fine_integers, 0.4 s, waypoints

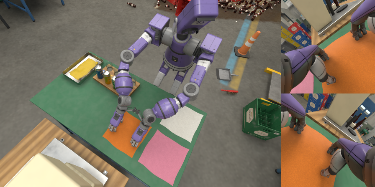R 704 -94 15, 1 0 -100, 100 -2 1, 64, tips 15 7 124, 21 84 125, 4 87 125, -12 85 122. L 708 59 14, 1 0 -100, -100 2 -1, 66, tips 14 -5 124, 21 -85 125, 4 -88 125, -13 -85 122. Base. Camera 962 172 1035, -48 -23 -85, -52 85 6
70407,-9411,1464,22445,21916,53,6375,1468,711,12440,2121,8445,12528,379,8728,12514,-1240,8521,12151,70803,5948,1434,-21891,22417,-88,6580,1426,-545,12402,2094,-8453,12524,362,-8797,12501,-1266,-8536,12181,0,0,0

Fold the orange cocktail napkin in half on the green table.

70332,-9436,930,22540,21983,-62,4192,1628,2918,12169,2069,7185,12429,371,8106,12456,-1240,8032,12151,70773,6010,843,-21882,22553,41,4657,1526,-1145,12402,2094,-7959,12524,421,-8548,12508,-1266,-8053,12181,-27,-5,-1
